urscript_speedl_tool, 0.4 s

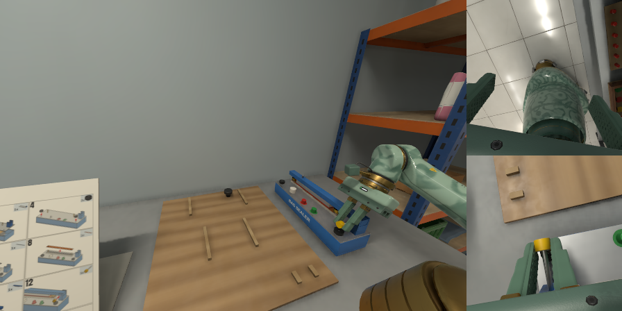R 303 324 336, -51 85 -14, -28 0 96, 16. L -368 358 -223, 6 100 -5, 25 3 97, 110. Base. Head -46 20. Camera 421, 0 35 94, 100 0 0

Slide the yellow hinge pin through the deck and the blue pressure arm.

speedl(in_tool([-0.025, -0.001, -0.017, 0.00, 0.00, 0.00]), a=5) # right
rq_move(255) # right
speedl(in_tool([0.000, 0.000, 0.000, 0.00, 0.00, 0.00]), a=5) # left
rq_move(0) # left
set_base([0.000, 0.000, 0.000])
set_head([0.00, 0.00])
